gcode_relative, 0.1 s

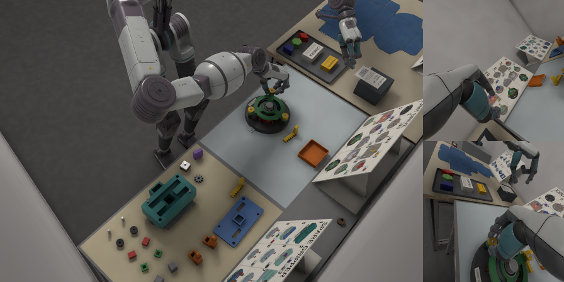R 481 141 927, 0 2 -100, 53 85 1, 16, tips 17 39 152, 34 75 154, 9 75 154. L 642 388 1048, 51 -22 -83, -69 47 -55, 18, tips 22 -31 153, 23 -85 155, 9 -54 92. Base. Camera 1150 -829 2249, -40 38 -83, 66 75 3

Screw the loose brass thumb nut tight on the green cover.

T1 G91 G1 X0.4 Y0.0 Z0.4 A0.1 B0.0 C-4.9 S0.9
T1 M100 (thumb) 1.8 0.3 0.0
T2 G91 G1 X0.0 Y0.0 Z0.0 A0.0 B0.0 C0.0 S18.6
